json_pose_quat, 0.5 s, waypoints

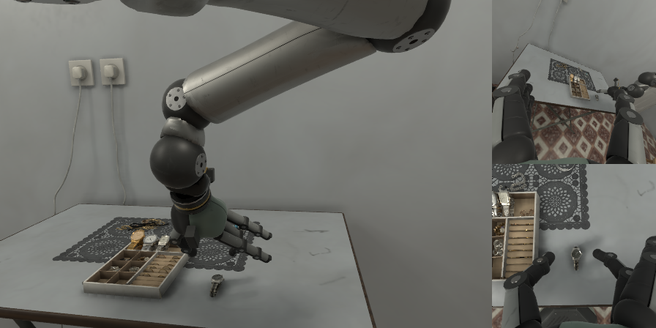R 395 -501 80, 39 -40 -83, -67 -74 4, 60, tips 0 -40 145, 23 103 129, 0 38 147, -23 103 129. L 487 0 326, 49 -84 -24, -74 -54 40, 126, tips 0 76 145, 23 -74 147, 0 -74 147, -23 -74 147. Camera -135 -221 359, 81 -55 -19, -57 -82 -3
{"right": {"position": [0.395, -0.501, 0.080], "rotation": [0.124, 0.895, -0.337, 0.264], "gripper": 0.060, "thumb": [0.000, -0.040, 0.145], "index": [0.023, 0.103, 0.129], "middle": [0.000, 0.038, 0.147], "ring": [-0.023, 0.103, 0.129]}, "left": {"position": [0.487, 0.000, 0.326], "rotation": [0.414, 0.748, -0.240, 0.460], "gripper": 0.126, "thumb": [0.000, 0.076, 0.145], "index": [0.023, -0.074, 0.147], "middle": [0.000, -0.074, 0.147], "ring": [-0.023, -0.074, 0.147]}}

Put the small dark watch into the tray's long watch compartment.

{"right": {"position": [0.395, -0.505, 0.069], "rotation": [0.131, 0.888, -0.356, 0.260], "index": [0.023, 0.103, 0.130], "middle": [0.000, 0.038, 0.146], "ring": [-0.023, 0.103, 0.130]}, "left": {"rotation": [0.414, 0.748, -0.240, 0.461]}}
